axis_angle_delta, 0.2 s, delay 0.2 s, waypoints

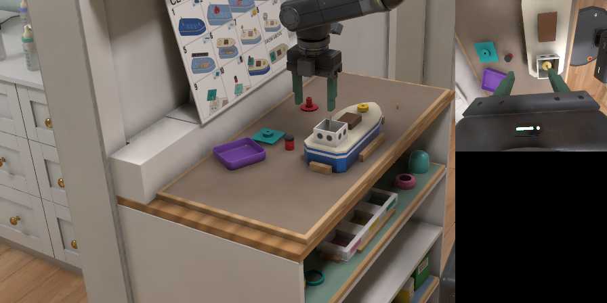R 506 -127 156, 1 0 -100, -99 14 -1, 70. Base. Camera -49 1303 857, 43 -77 -47, -89 -44 -8

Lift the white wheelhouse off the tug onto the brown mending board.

position: -4.0 1.4 -1.2; rotation: 0.52 0.81 0.29 0.6
base: 0.0 0.0 0.0
